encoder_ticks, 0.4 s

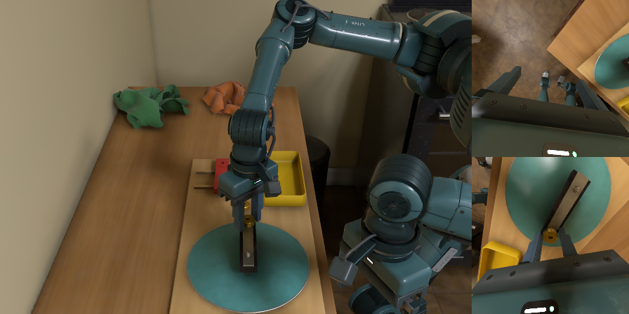R joints 105 30 -118 85 -75 72 125, 526 -167 90, 1 0 -100, 97 24 1, 33. L joints 98 36 -89 86 -83 97 -129, 514 174 193, 0 0 -100, 0 -100 0, 110. Torso joints 348. Base. Camera 874 495 752, -36 -74 -57, -90 44 -1
3241,2393,711,3012,1191,2862,3470,33,3168,2453,1041,3027,1098,3150,580,110,348,0,0,2048

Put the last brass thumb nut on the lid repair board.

3262,2380,676,3009,1218,2844,3757,19,3168,2453,1041,3027,1098,3150,580,110,349,0,0,2048
